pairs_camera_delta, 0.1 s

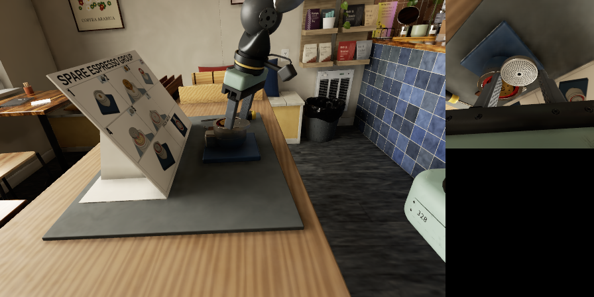R 34 -72 568, -17 79 59, -57 42 -71, 56. Camera 1166, -7 -88 -46

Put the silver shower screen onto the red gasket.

position x=-12 y=-21 z=+29 rotation rx=+0.7 ry=+2.5 rz=+1.5 grip=-4
